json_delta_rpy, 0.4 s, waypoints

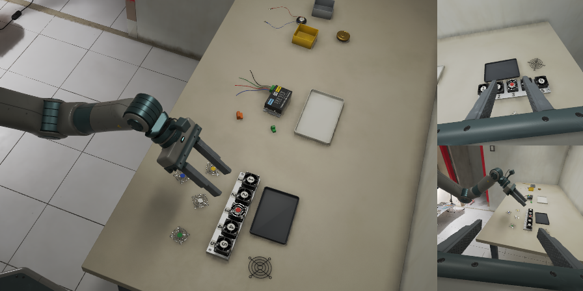R 422 -330 281, 41 84 -35, 87 -47 -11, 128. L 707 20 143, 60 -47 -64, -62 -78 0, 59. Camera 423 -638 1261, 23 55 -81, 95 -30 6

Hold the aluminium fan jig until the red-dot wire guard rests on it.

{"done": true}
